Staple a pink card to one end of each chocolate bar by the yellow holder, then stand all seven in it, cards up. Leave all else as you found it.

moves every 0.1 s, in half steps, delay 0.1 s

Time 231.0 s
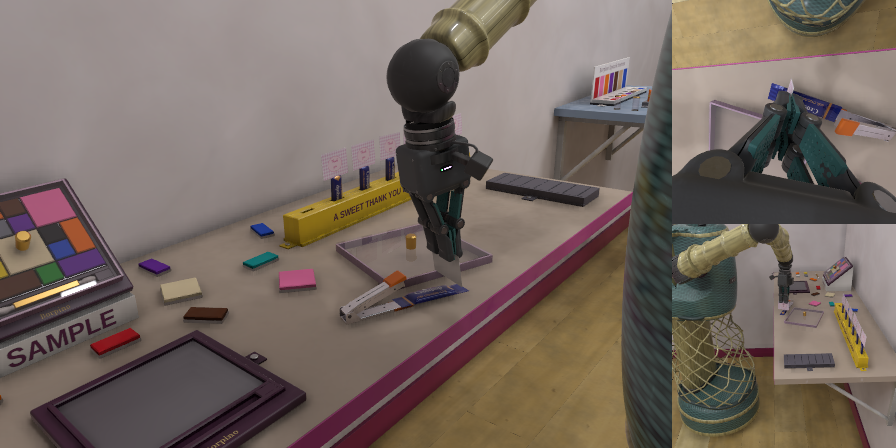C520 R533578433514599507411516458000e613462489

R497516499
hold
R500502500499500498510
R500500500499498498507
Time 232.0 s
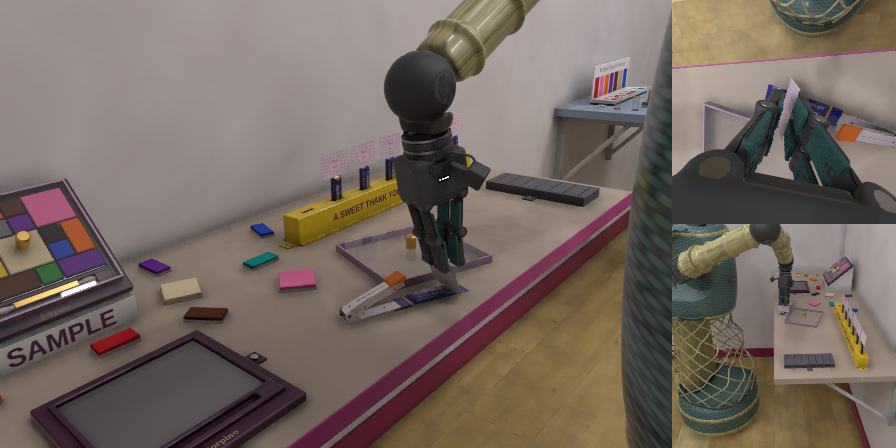C520 R533581433515599507411516457013e611463489

R482502489
R477510489e473512496
R478516491e474516498
R480518492e474516498
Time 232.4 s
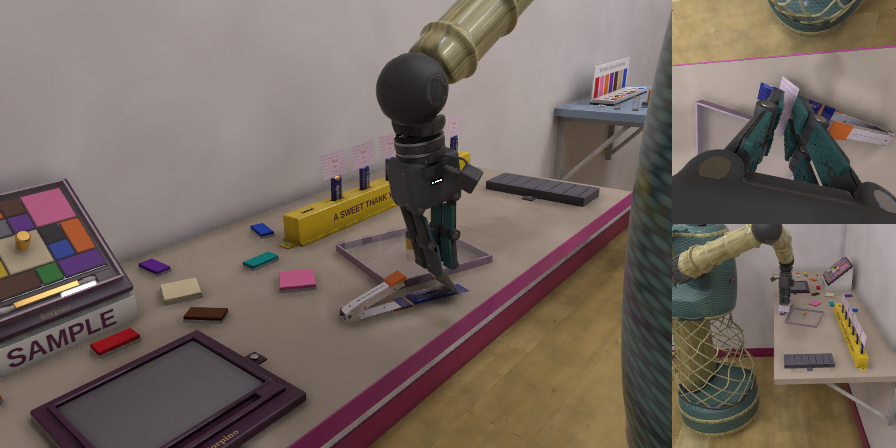C520 R529582431515599507411517457013e606465488

R485516493
R491504492
R497488499501502502500
R510478505501506502500
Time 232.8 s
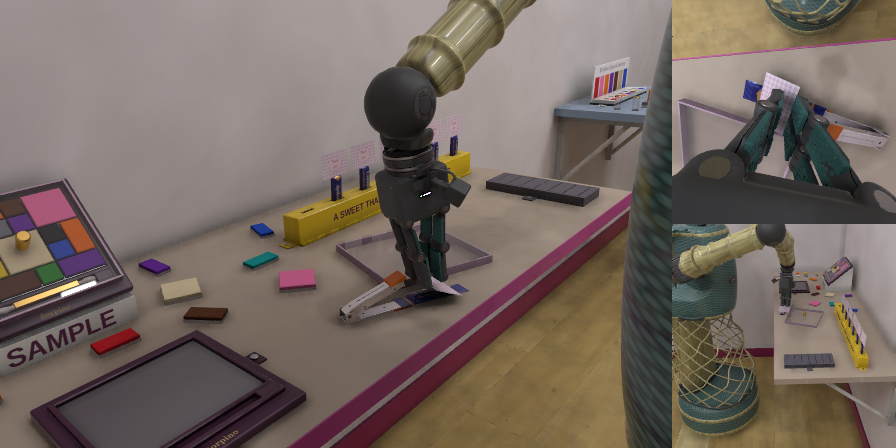C520 R527584430515599507411517457013e603467487

R522478509503510501525
R523486511506522500500e520480497
R518496509511536501500e506478492
R515502507513548500500e495474485
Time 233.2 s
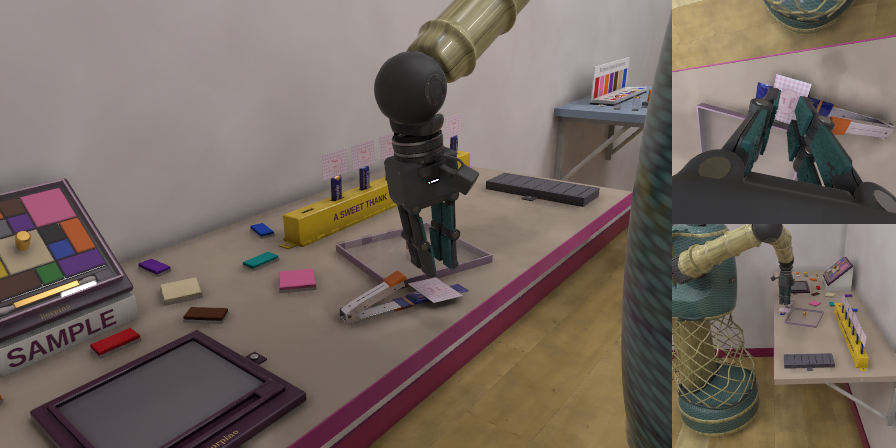C520 R531580432515599508406517470038e607461486

R517504507515554501500e492472482
R517504507515554501500
R517506507513554502500
R516506509513556502500e490476482
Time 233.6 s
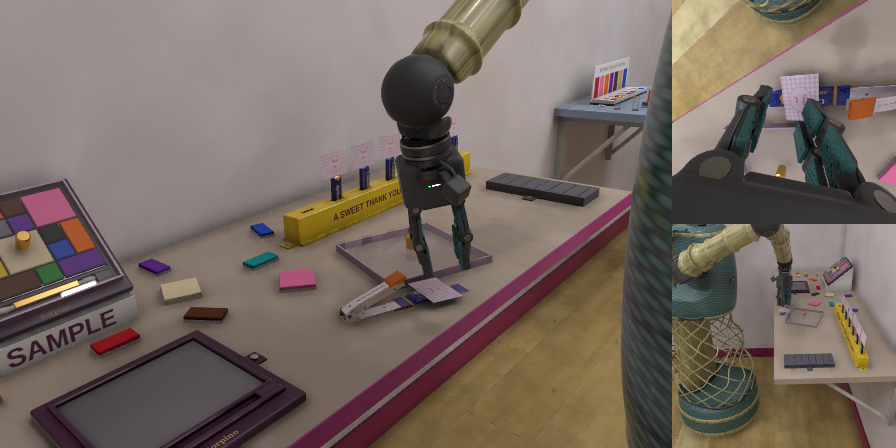C520 R534581433518598512402517505038e606457483

R518506509515556501500e488480485
R518508509515554501500e488480483
R517508507515554501500e487480481
R517508507515556501500e487480481
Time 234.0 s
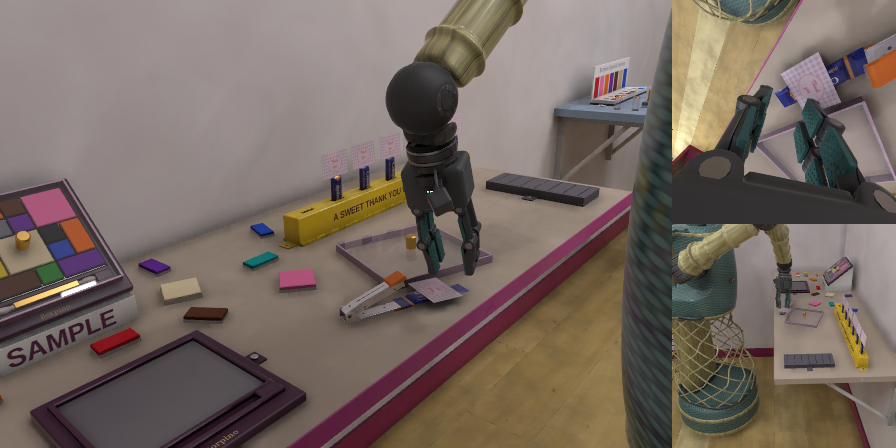C520 R538583435522596515412513546038e604452480

R518508509515554501500e488482483
R518512509513554502500
R517512507513550502500
R513508506511540501500
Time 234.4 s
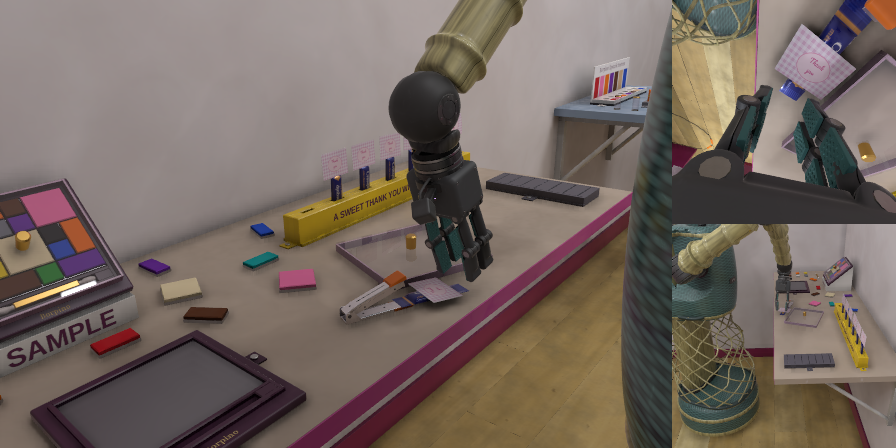C520 R542585437527595515438505578038e601448476

R507504502506528500500
R504504501504514499500e498502501
hold
R500500500500500500500
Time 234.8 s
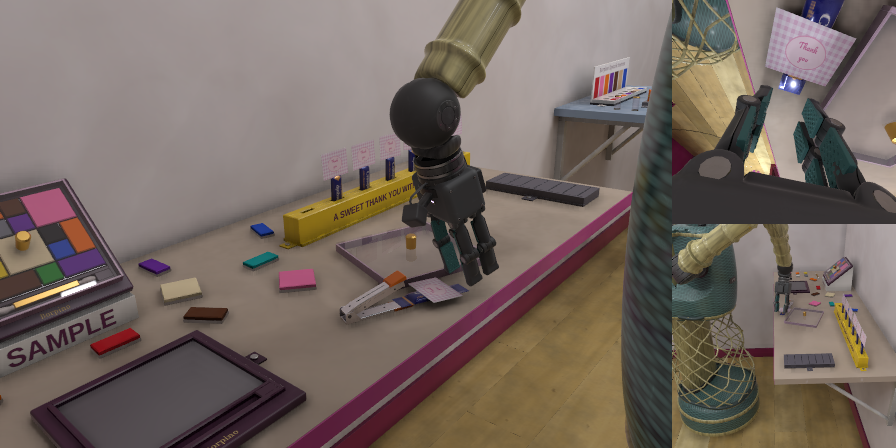C520 R544586438530594514457500590038e599447474

hold
R497502499
R492512496
R485520493501498502500
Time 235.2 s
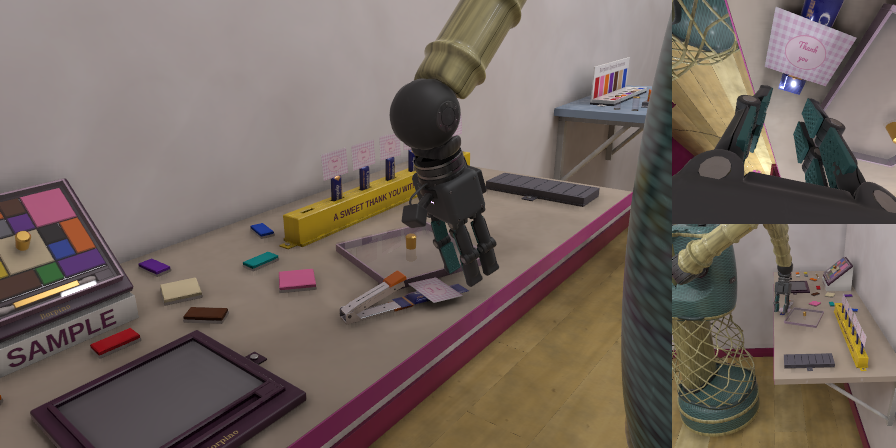C520 R544587438530594514457500590038e599447474

R472514486
R462504481
R456498477e465512491
R454498478
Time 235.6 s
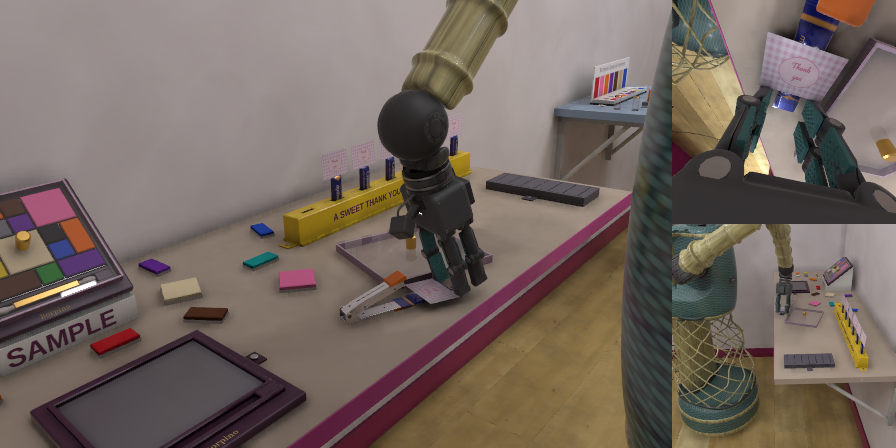C520 R538589435530594515456499590038e593449472

R455500480498500501500
R457502481
R470502485
R480500490
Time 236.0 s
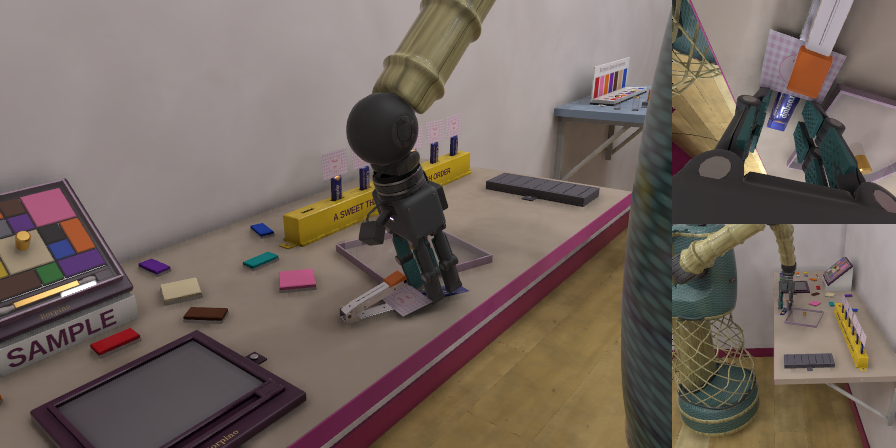C520 R528589431530594514456500590038e585452470

R490498495e494506500
hold
hold
hold
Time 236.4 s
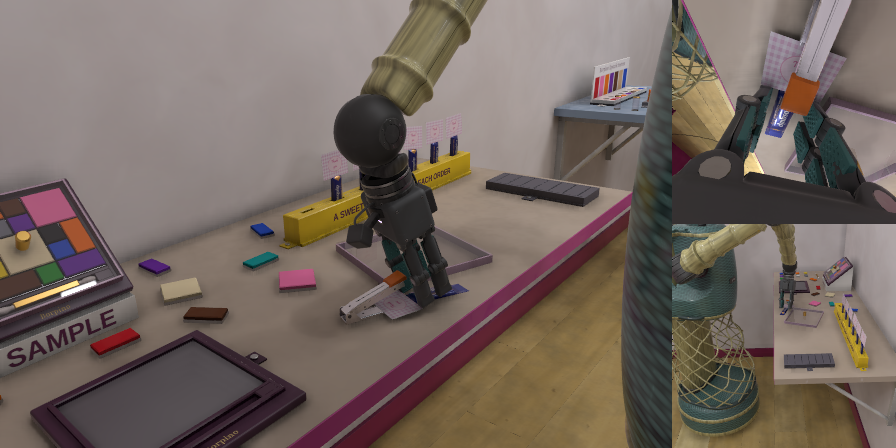C520 R526589430529595514456500590038e583452469

hold
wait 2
R503500501
hold
R500500500
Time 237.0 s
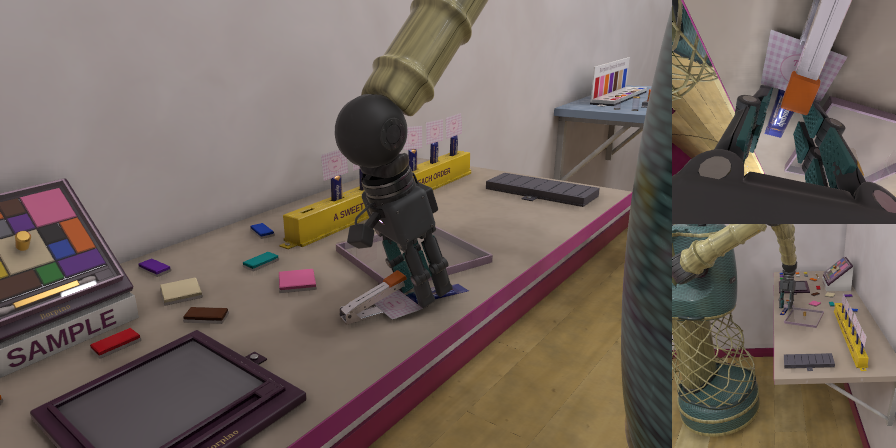C520 R526589430529595514456500590038e583452470

hold
hold
R504486501506502487500
R507470502511504477462
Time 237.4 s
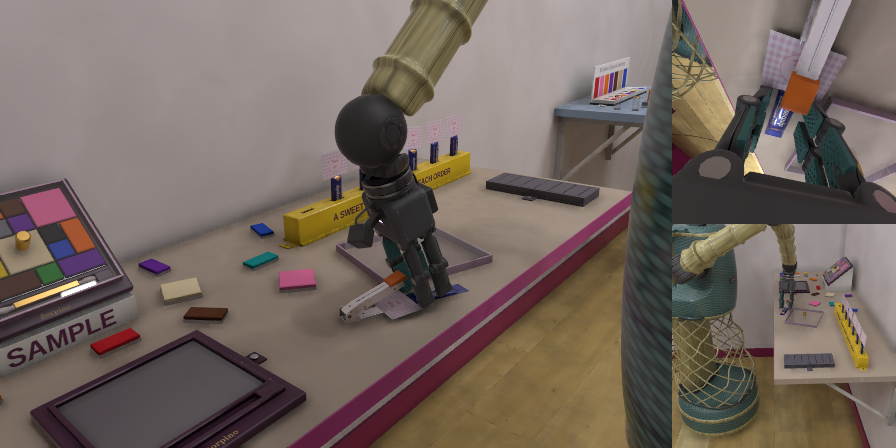C520 R526589430530594515457500590038e583452470

R501452497510504480500e481478469
R494440496506502485500e497476478
R484446491505500490500e490480478
R469462483504500492500
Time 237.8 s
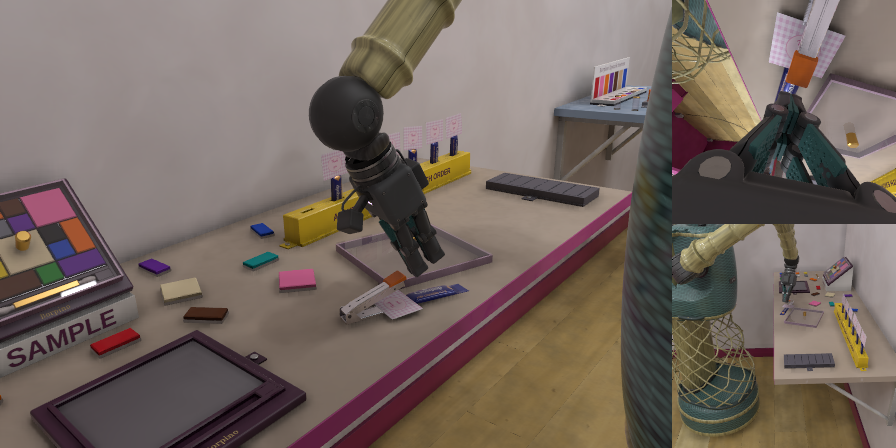C520 R525577429543588520458500591000e579447462

R459490480502500495500
R464512483
R485526494
R505532502
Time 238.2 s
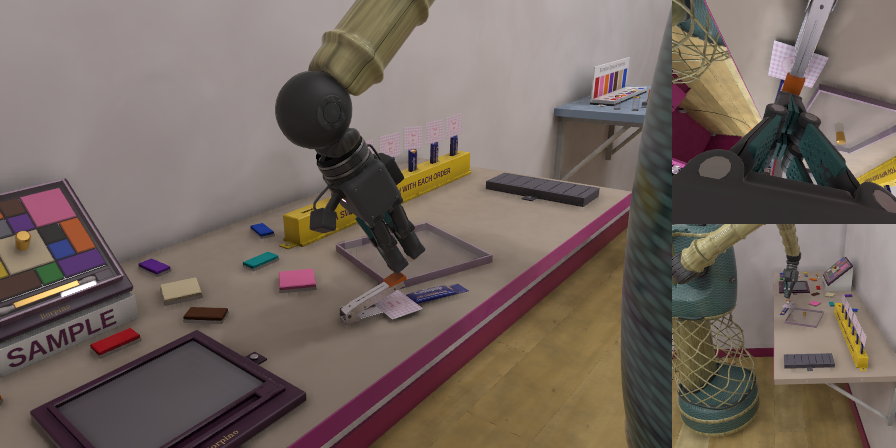C520 R518577426545587521458500591000e573448459

R510534505500500500500e493522511
R508534504
R503532501
R500530500
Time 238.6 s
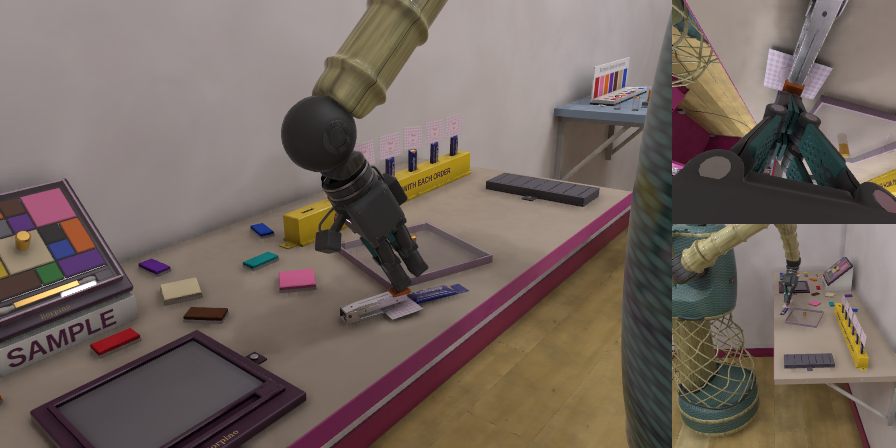C520 R520584427546586521458500591000e571452460

R498526501
R498520501
R498508501
R497492499
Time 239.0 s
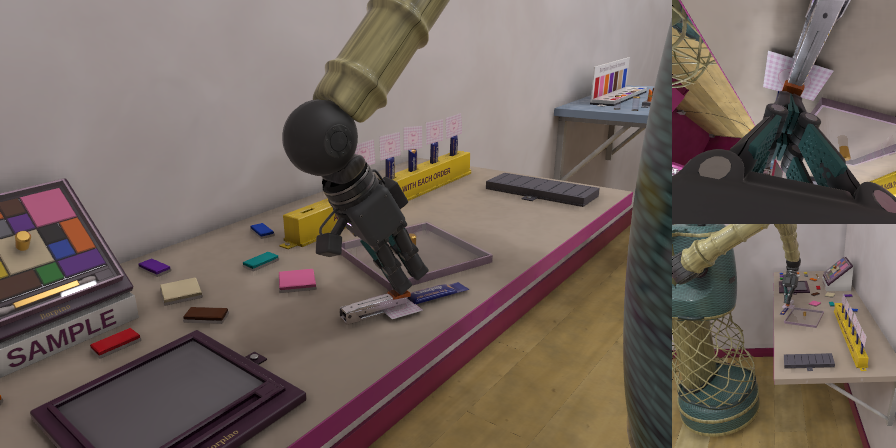C520 R520585427545587521459500591000e570453460

R492476496e508490497
R490464495e509486497
R492462496e512482498
R503462501499500498532
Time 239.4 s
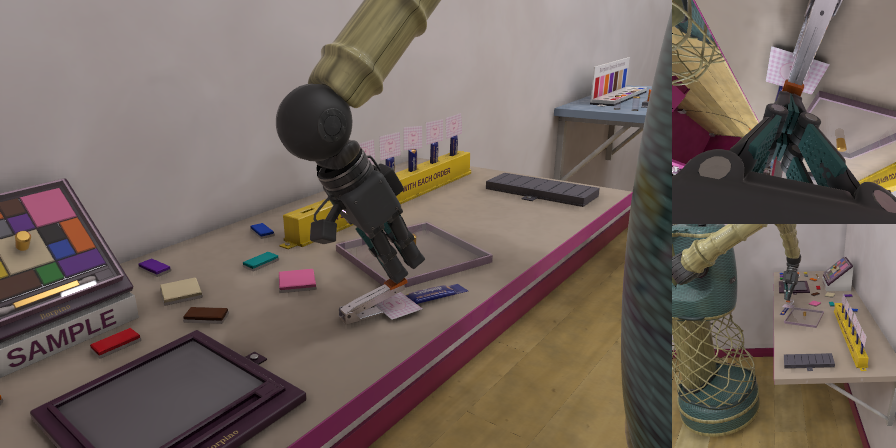C520 R518579426545587521458500591000e572451459

R527478512502500495500
R545498520505500490500
R543520521505500490500e501506504
R533536516504500492500e492518509
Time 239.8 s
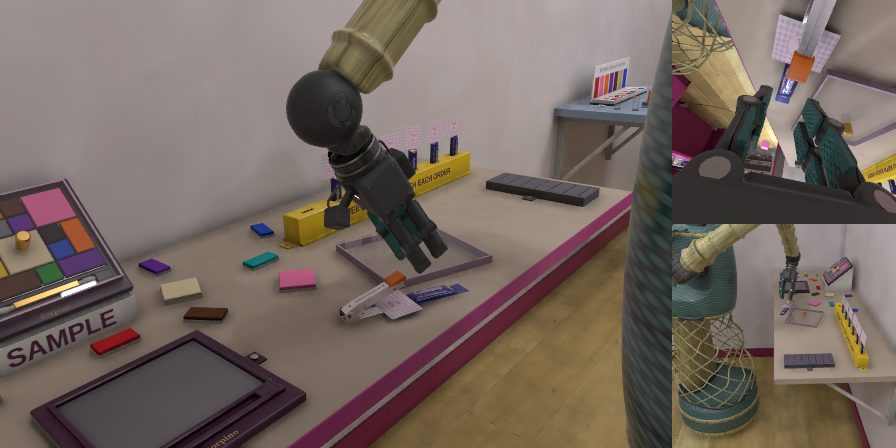C520 R525576429549584523458500591038e575446459

R520540510499498503500e504518518
R512536504493498515500
R507520502
R503506501498500505500
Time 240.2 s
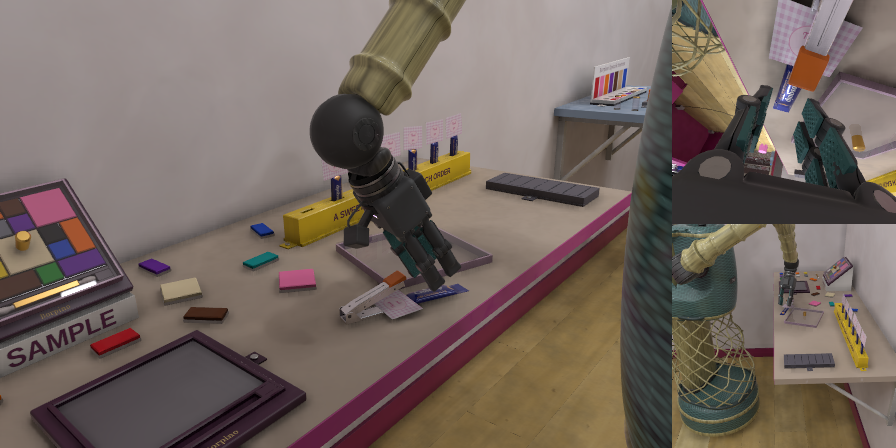C520 R529584431546586521458500591038e577450463

hold
hold
R498510501
R496520499
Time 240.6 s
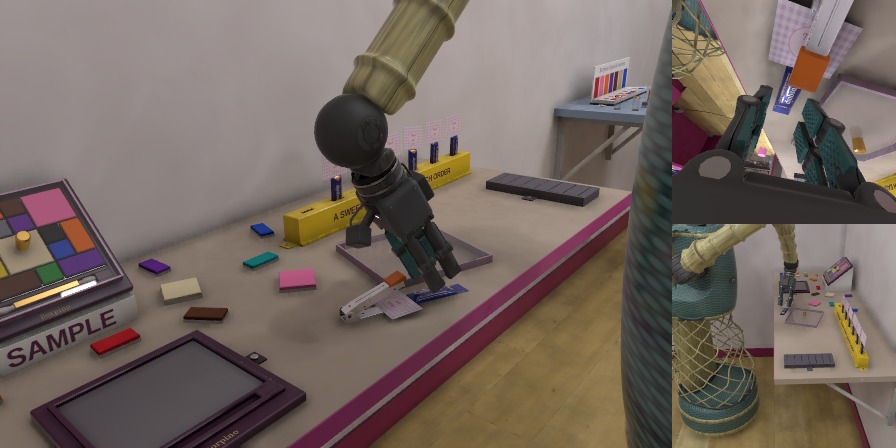C520 R529584431545587521458500591038e578450464

R490524497501498502500
R490522497
hold
R500504500500500500486
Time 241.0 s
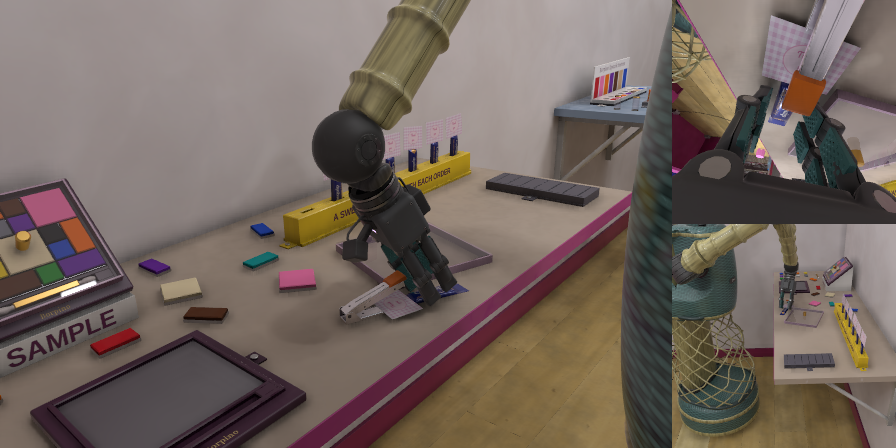C520 R527589430544587521457500590038e574452463

hold
hold
hold
hold
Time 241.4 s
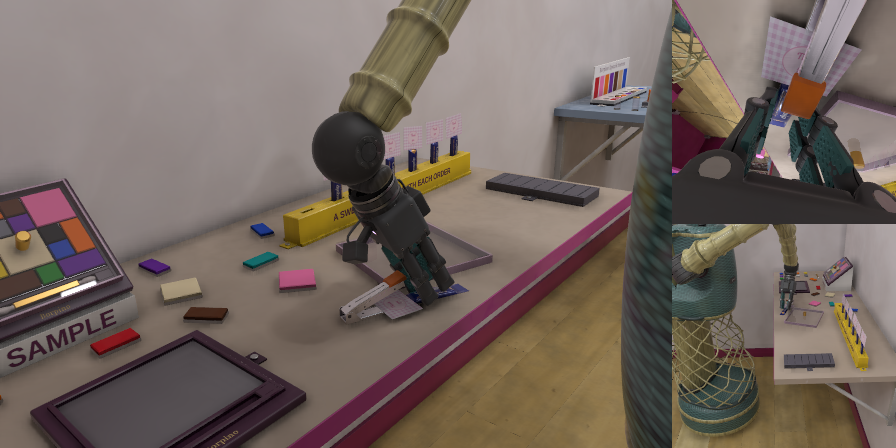C520 R527589430544587521457500590026e574453463

hold
R503498501
R515490507
R530482513e532484514
R545480520e545480520
R551478525e551476519
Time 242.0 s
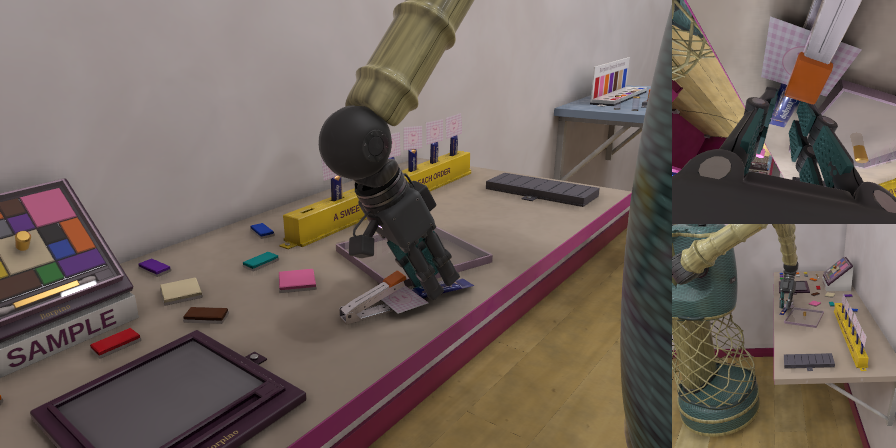C520 R530587432544587522457500590026e578451464

R539460521500502500500e554466511
R518442515501504504500e556458502
R493444522503510516500e558460503
R473458532503516528500
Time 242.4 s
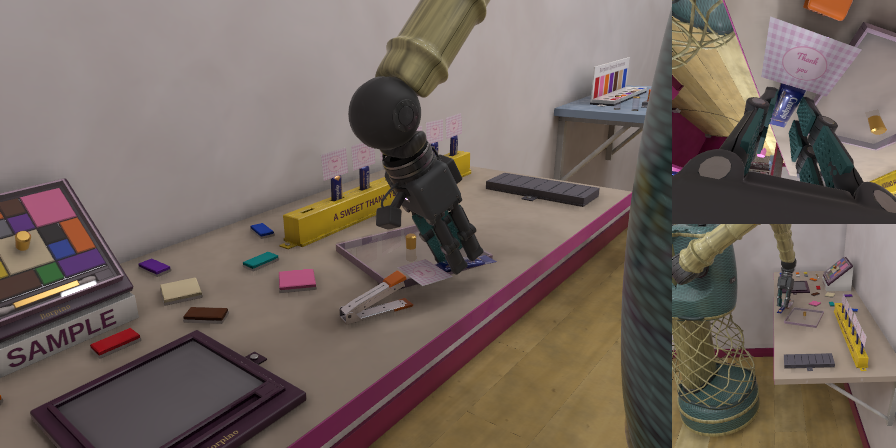C520 R538579436543588521458499591026e589444467

R458466544504522537500
R449470549506526542500
R447474548507528546500e558478508
R445476550507528546500e553482507
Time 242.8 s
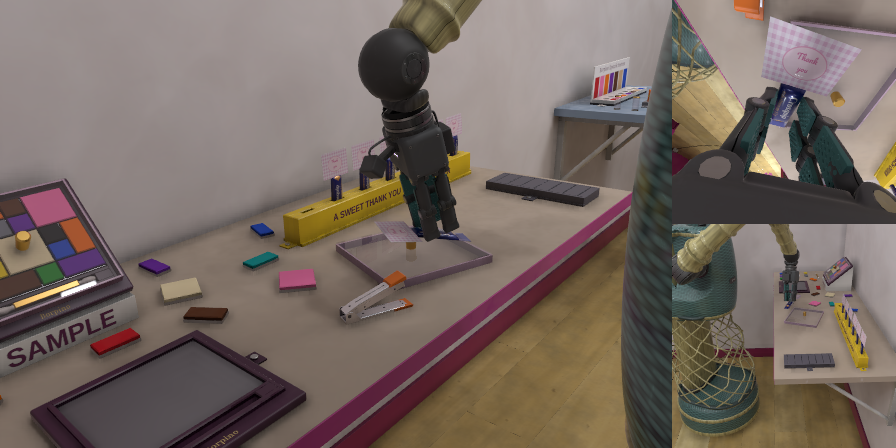C520 R530571445522596519474486596026e602437468

R446480552505528547500e545482501
R446482552506526549500e535482497
R444484551508528548500e525482492
R444486553508528548500e513484489
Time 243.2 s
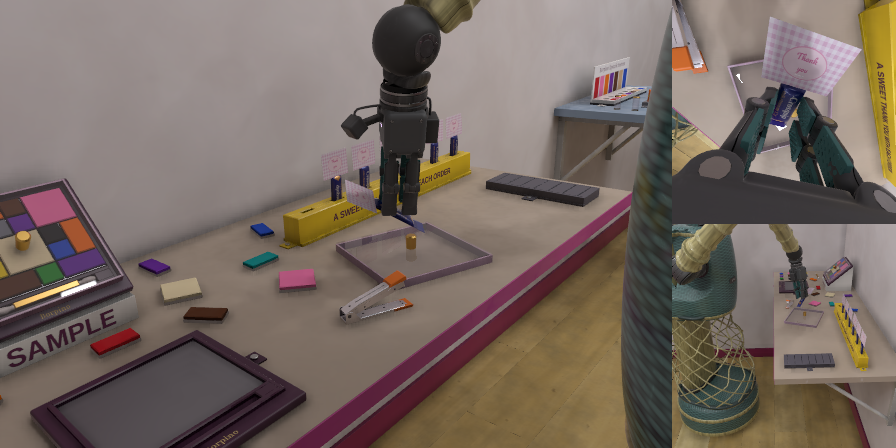C520 R519567456493597523501477597026e612433468

R444488553508528548500e506490492
R446486552508528548500e503500503
R447490550508528548500e506524523
R446492552508528548500e513552550
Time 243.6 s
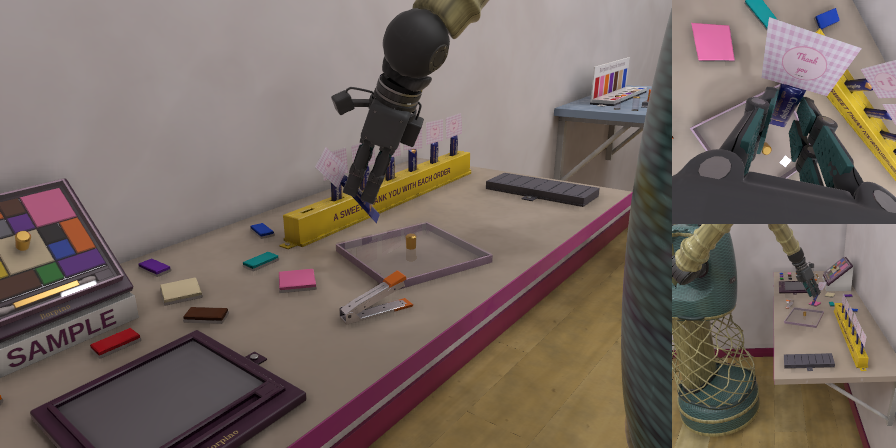C520 R507564468467588532529477593026e614431468

R447496554508528548500
R447496556508528548500
R448498552508526548500
R453502548507524546500
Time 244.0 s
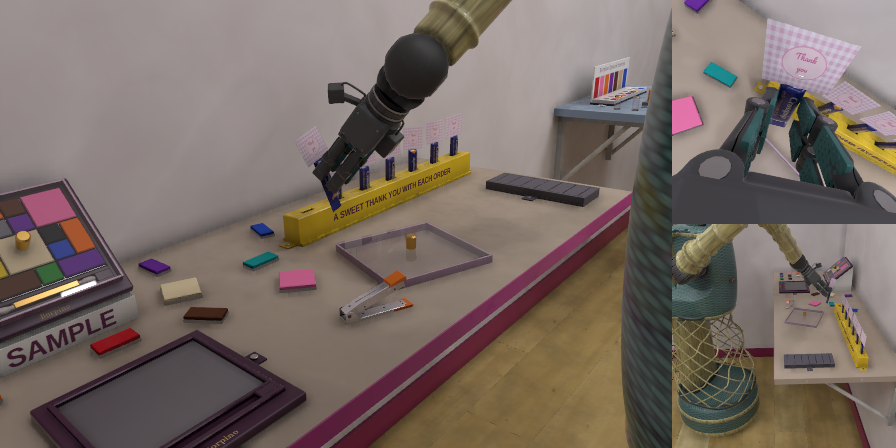C520 R496562479447571546554487583026e617445480

R464504538506520536500
R475504526504514524500
R487500511505508513500
hold
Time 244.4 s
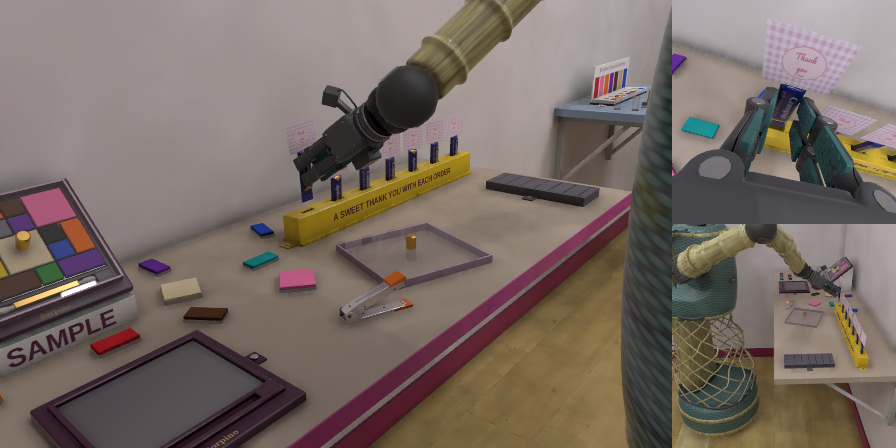C520 R487563487438555556567499574026e617463490

hold
hold
R499520504499500498500
R499540509499500496500
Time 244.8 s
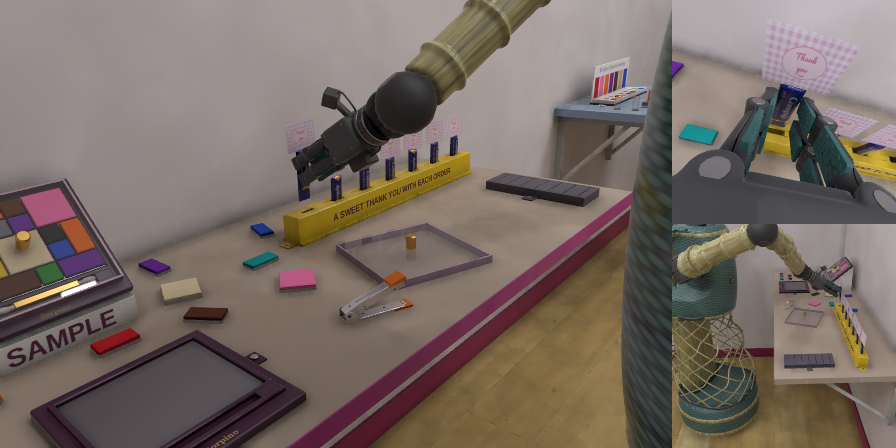C520 R487563488438553558568500573026e616464490

R498544507
R499538504
R500534500
R498532501
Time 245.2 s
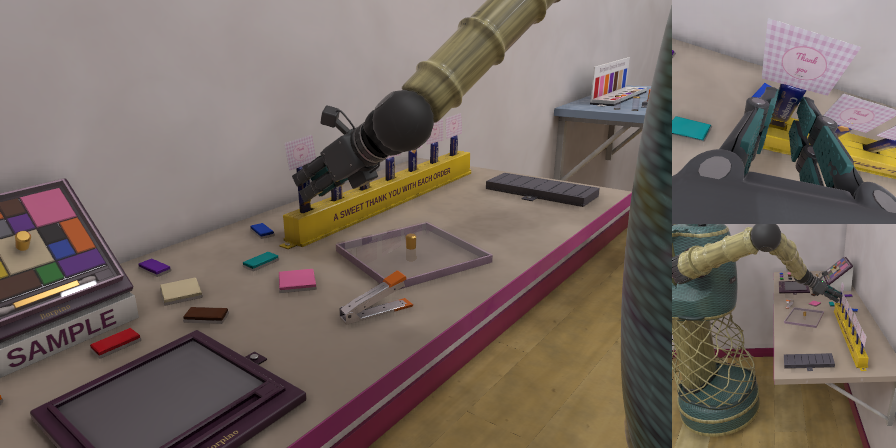C520 R487571489439554558568499573026e614470492

R498534501
R500534500
R500522500
R500524500499500496512
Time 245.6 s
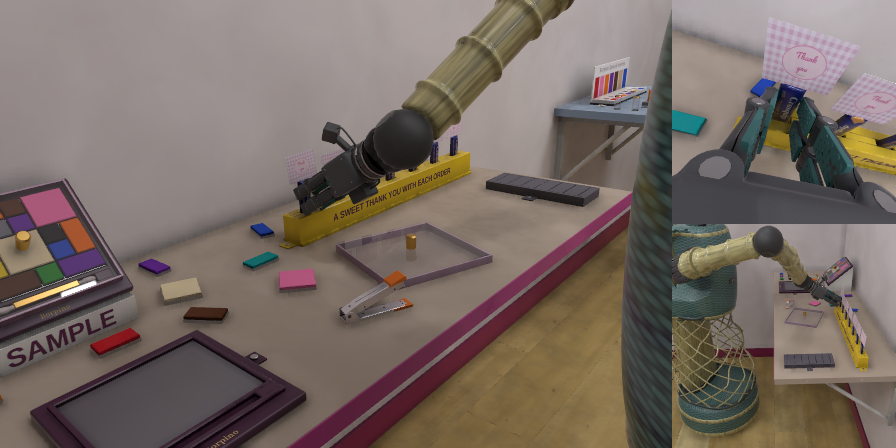C520 R487576489438553558568499573026e613475494

hold
hold
hold
hold
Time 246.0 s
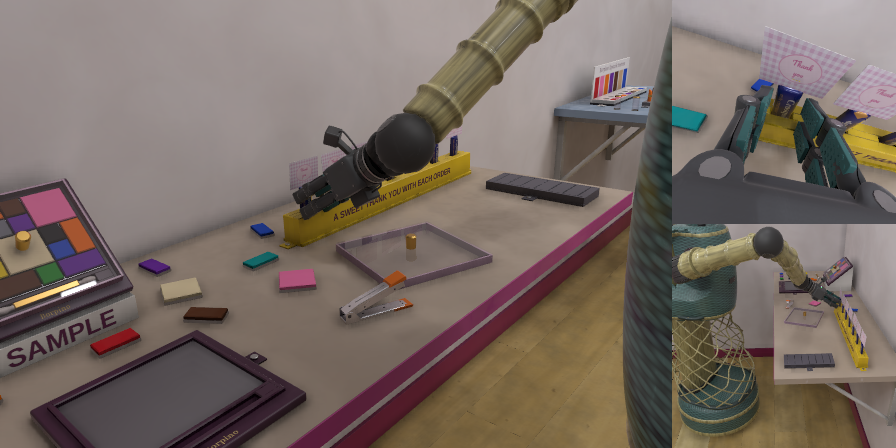C520 R487578489439554558568499573038e612476494

hold
R497510503
R509498490
R523484475499498498500
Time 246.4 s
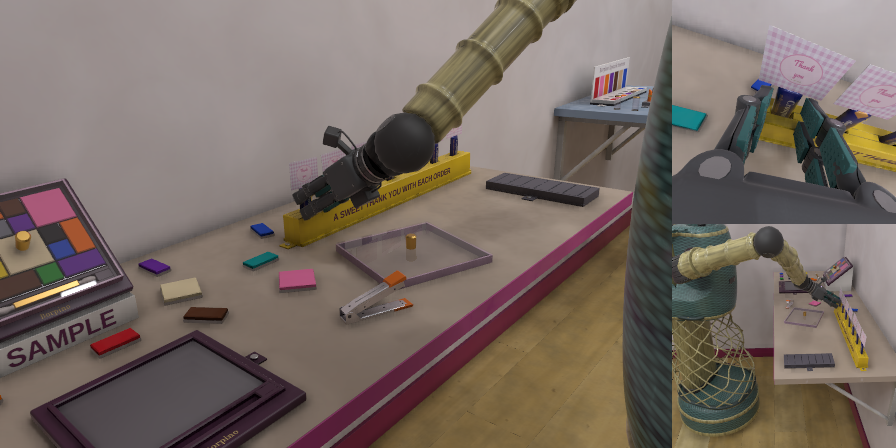C520 R487578488439554558568499573038e612475494

R534466457498492494500
R533460442498486488500
R523466433497476478500e508412461
R513474428495466468500e494394445
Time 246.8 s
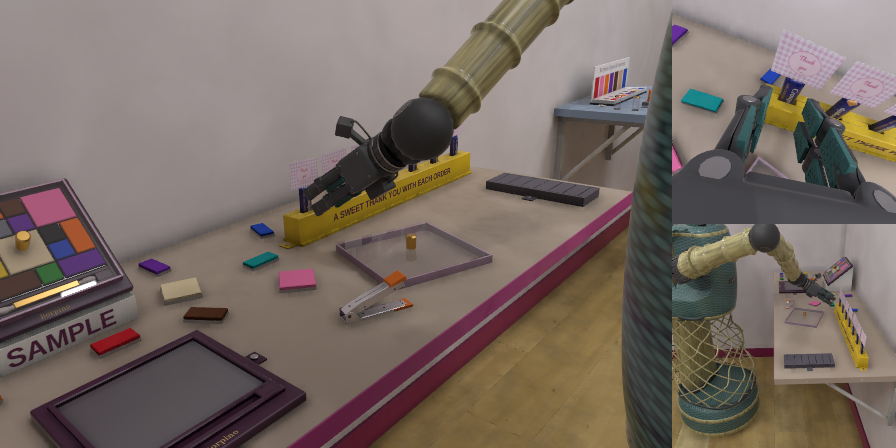C520 R494573480439558554564497577038e616467492

R511480422493462462500
R513488420493462462500
R511496422493462462500
R511500427494464464500
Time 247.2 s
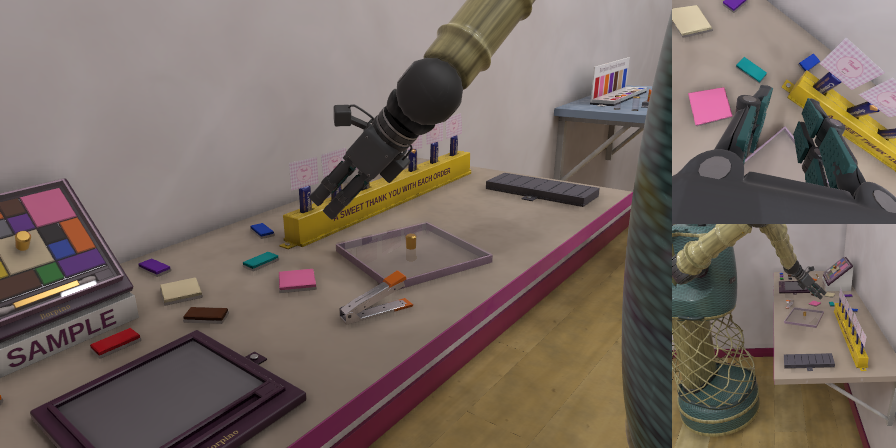C520 R497569462445576534536486592038e610440474

R507502440495470472500e447416402
R505502454495478479500e454436414
R506504462495482480500
R508506461497480480500
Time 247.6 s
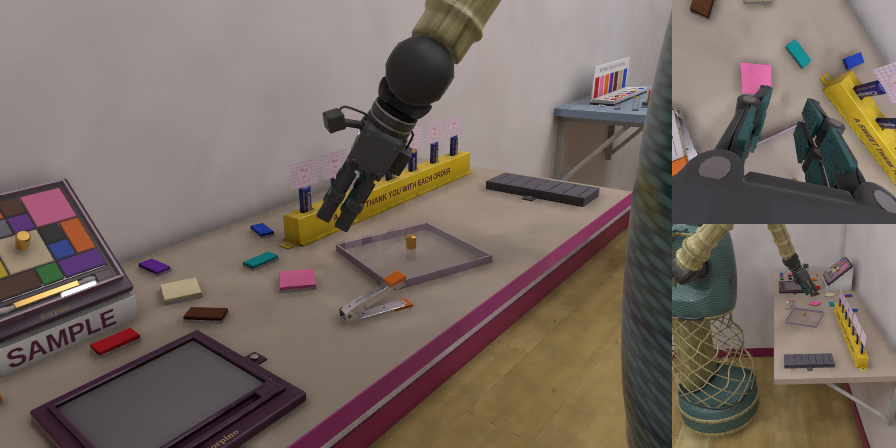C520 R499569452454586522517484597038e602429460

R509510452497476478500e467476452
R510512448495474474500e488512508
R511516446495472472500e501544552
R515524438495468468500e495562565
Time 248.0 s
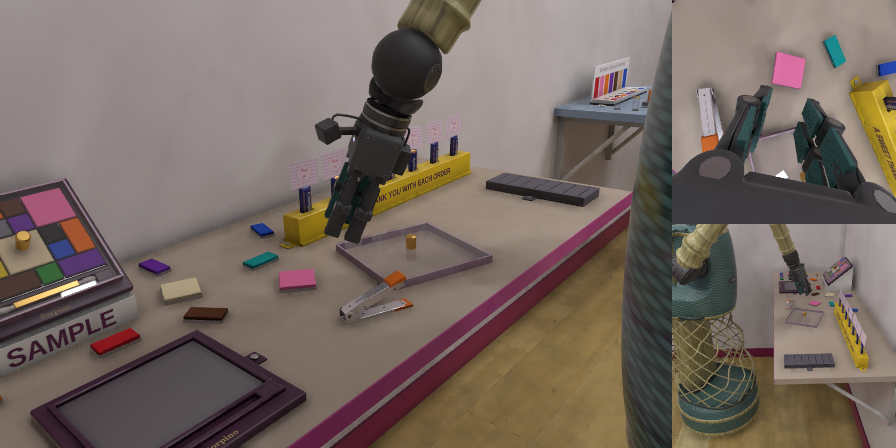C520 R500571442466593513498485599038e596424451

R515528427494464464500
R515532425494462464500
R511532435493466468500
R509528452496476476500e460550518
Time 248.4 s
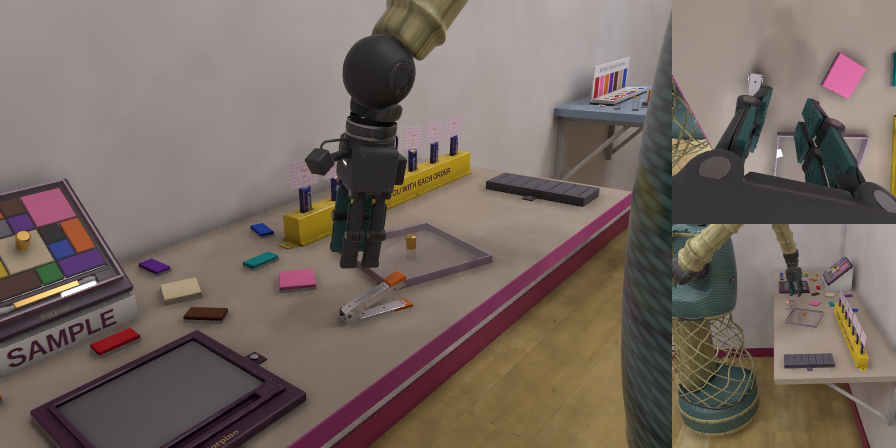C520 R503576427488599503470493595038e592437462

R505518471497486484500e472534512
R504508486e487516506
R501502497499498498500
hold
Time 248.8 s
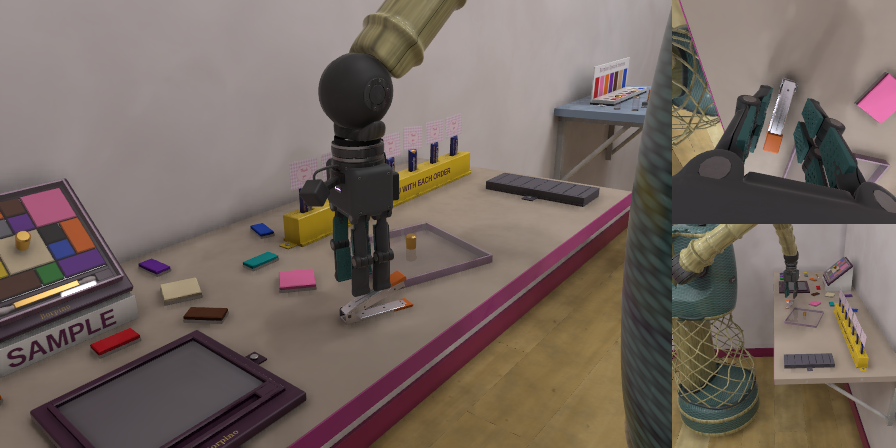C520 R505581420500600500458500591038e585444465

hold
R500524500
R502548499501502502500
R502554499
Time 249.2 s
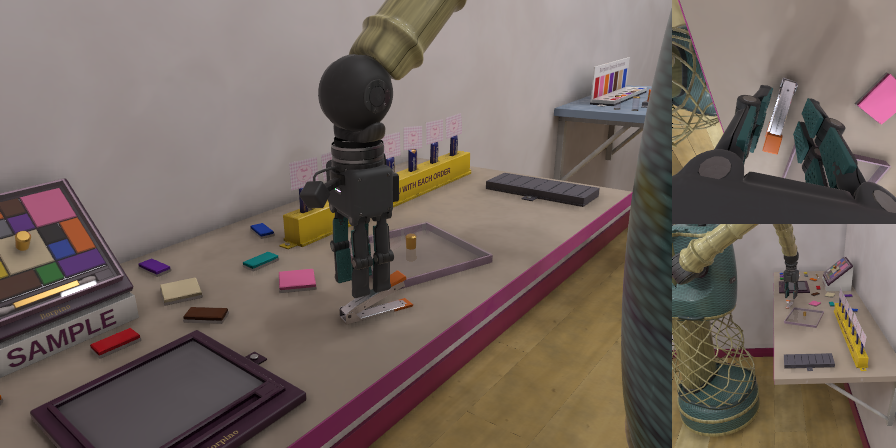C520 R505583420500600500458500591038e584445465

R500544500e477520500
R502526499e486516503
R500508500500500500479
hold
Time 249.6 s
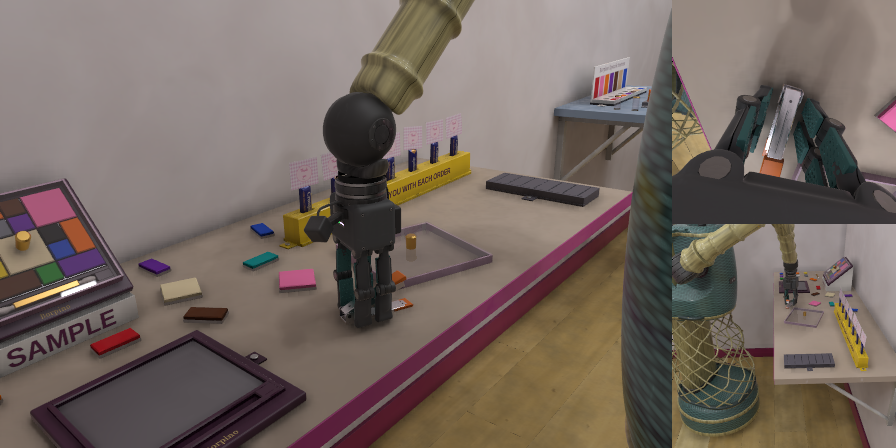C520 R505592420500600500458500591038e579449464

hold
hold
hold
R500500500500500500495
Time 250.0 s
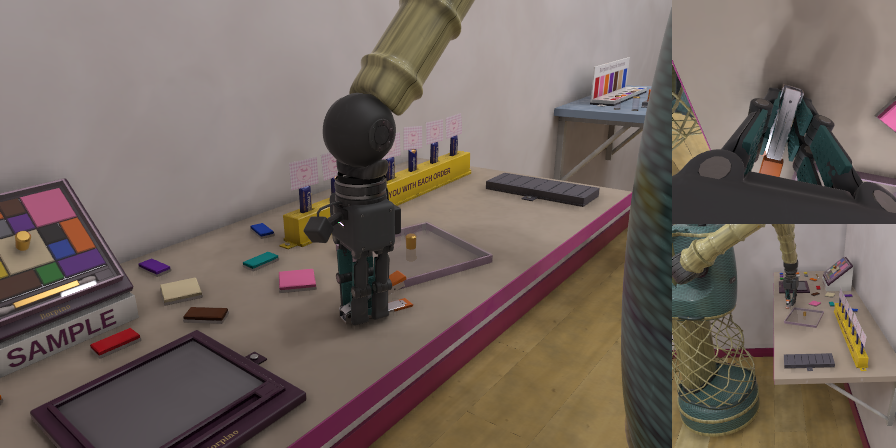C520 R505592420500600500458500591020e579449464

R500496500
R500474500
R501444502
R502410506500498500500e553462505
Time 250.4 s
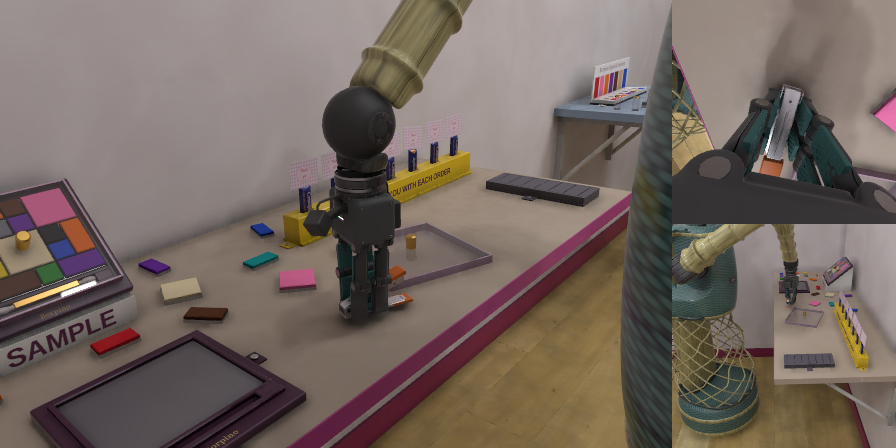C520 R505586421499600500458500591020e583446464

R502390512500496500500e569460510
R501378516500496500500e575460510
R501376521499496498500e573464509
R499384540499492498500e571474516
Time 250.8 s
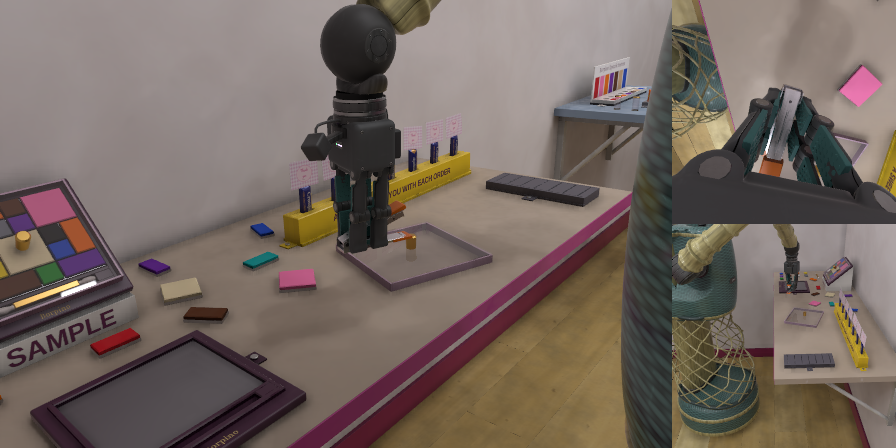C520 R505561424499600500456500590020e598437466

R499396564500486500500e570490525
R497418590500482500500e565508535
R497440609502478499500e556524540
R495460620502476499500e546534541
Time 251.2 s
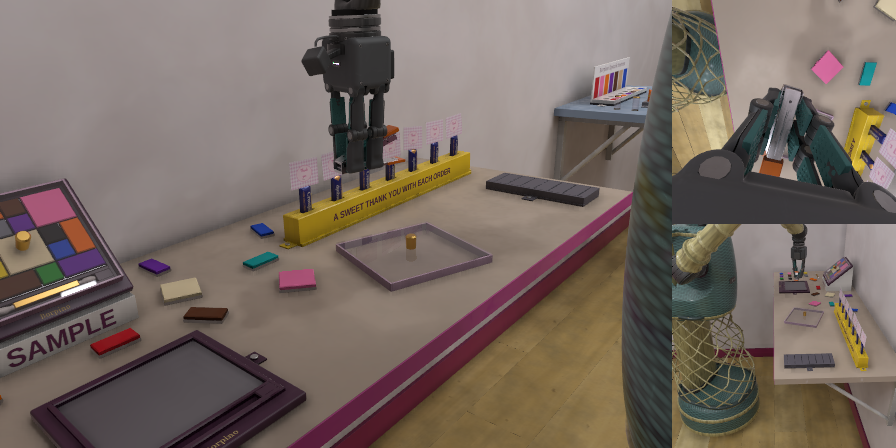C520 R505544438499600500447500585020e609436470

R494474625502474499500e537538540
R494484629502474499500e528540539
R494490629502474499500e524544538
R495496627502474499500e516546535
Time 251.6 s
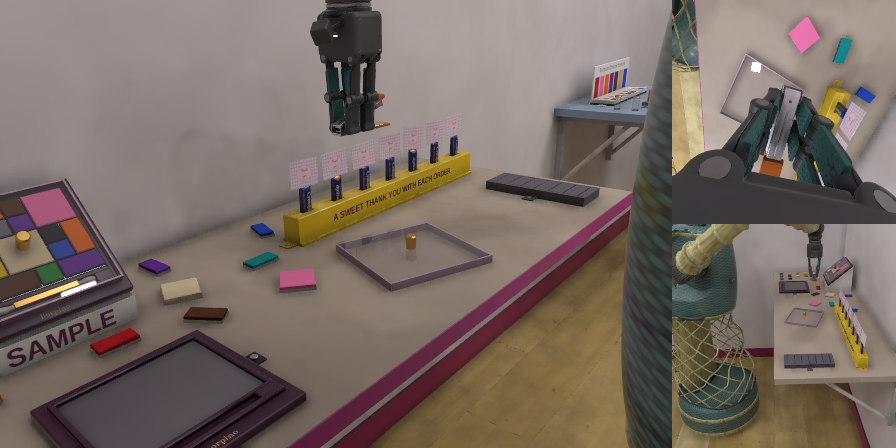C520 R504538465499600500432500573020e619444479

R495500628502474499500e511546532
R495504628500474500500e505544528
R494508629502474499500e500546525
R493514627503474501500e494550525
